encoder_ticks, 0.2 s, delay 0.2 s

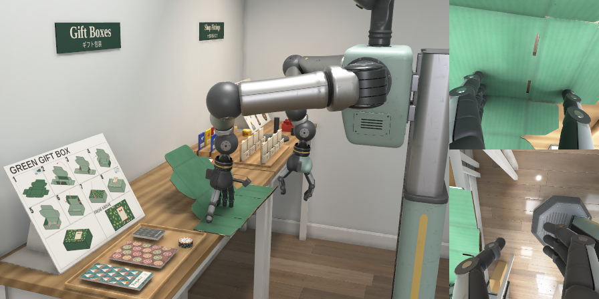R joints 89 34 -126 137 -65 -32 -1, 304 -169 802, 10 -1 -100, -98 -16 -10, 65, tips 0 -42 145, 23 41 147, 0 41 147, -23 41 146. L joints 84 24 -108 97 -67 -14 73, 510 87 798, 12 -2 -99, 0 100 -2, 126, tips 0 76 145, 23 -75 146, 0 -74 147, -23 -74 146. Torso joints 735. Base. Camera -15 1545 1408, 32 -91 -25, -94 -33 2
3066,2432,617,3610,1305,1689,2040,65,0,-42,145,23,41,147,0,41,147,-23,41,146,3003,2316,819,3155,1283,1886,2877,126,0,76,145,23,-75,146,0,-74,147,-23,-74,146,735,0,0,2048

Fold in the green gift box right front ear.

3053,2428,609,3578,1316,1608,2000,66,0,-42,145,23,40,147,0,41,147,-23,41,146,2992,2318,812,3150,1299,1878,2863,117,0,66,149,23,-65,150,0,-74,147,-23,-73,146,734,0,0,2048
